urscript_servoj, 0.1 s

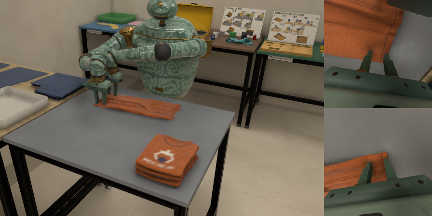R joints 82 27 -61 91 123 -139 -77, 565 -149 18, -4 0 -100, 9 -100 0, 31. L joints 113 -17 -103 75 125 -91 123, 444 -160 18, 4 -1 -100, 9 -100 1, 30. Torso joints 182. Base. Camera 1673 699 686, -81 -36 -45, -42 91 3
servoj([1.4347, 0.4704, -1.0593, 1.5824, 2.1422, -2.4215, -1.3373]) # right
rq_move(183) # right
servoj([1.9759, -0.2958, -1.8053, 1.3154, 2.1903, -1.5914, 2.1426]) # left
rq_move(185) # left
set_torso([0.182])
set_base([0.000, 0.000, 0.0000])

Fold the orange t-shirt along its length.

servoj([1.4272, 0.4676, -1.0549, 1.5761, 2.1322, -2.4189, -1.3462]) # right
servoj([1.9676, -0.2980, -1.8097, 1.3090, 2.1831, -1.5876, 2.1378]) # left
